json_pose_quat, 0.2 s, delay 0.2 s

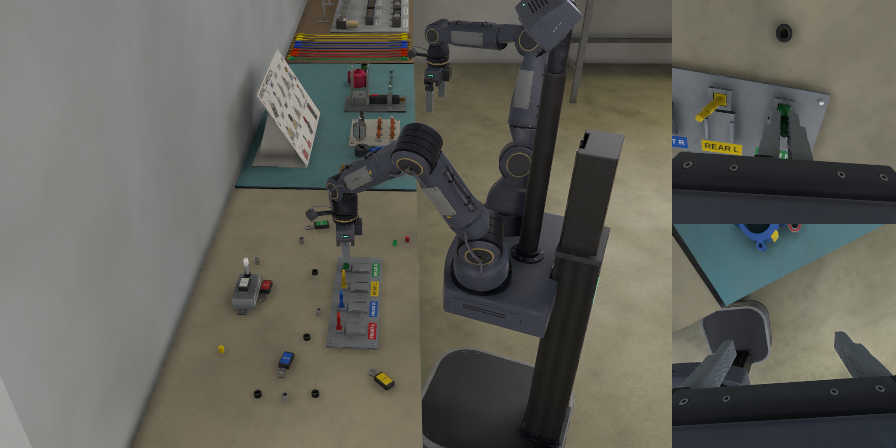R 377 -389 246, 0 0 -100, 0 -100 0, 110. L 409 238 52, 0 -1 -100, 43 -90 0, 8. Base. Camera -231 1576 1177, 37 -74 -57, -90 -43 -3
{"right": {"position": [0.377, -0.389, 0.246], "rotation": [0.000, 1.000, -0.001, -0.001], "gripper": 0.110}, "left": {"position": [0.409, 0.238, 0.052], "rotation": [0.002, 0.976, 0.220, -0.002], "gripper": 0.008}, "base": [0.000, 0.000, 0.000]}

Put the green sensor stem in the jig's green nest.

{"right": {"rotation": [0.001, 1.000, -0.001, 0.000]}, "left": {"position": [0.409, 0.239, 0.050], "rotation": [0.003, 0.976, 0.220, -0.002], "gripper": 0.007}}
